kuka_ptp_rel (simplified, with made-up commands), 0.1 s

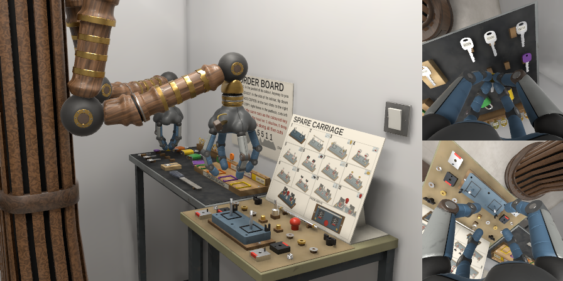R joints 13 -18 -1 130 0 -111 -97, 374 -303 185, 0 0 -100, 10 100 0, 78, tips 0 -49 179, 49 0 179, 0 48 179, -48 0 179. L joints 20 6 8 88 -6 -90 -92, 531 507 59, 2 11 -99, -45 89 9, 10, tips 0 14 177, 16 1 179, 0 -15 178, -16 0 179. Torso joints 678. Base. Camera -354 -1538 598, 46 86 -23, 88 -47 0

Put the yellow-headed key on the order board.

R: GRIP(78.4)
L: PTP_REL {A1 -1.40, A2 -1.45, A3 -1.42, A4 1.56, A5 -1.97, A6 1.29, A7 -0.21}
L: GRIP(0.0)
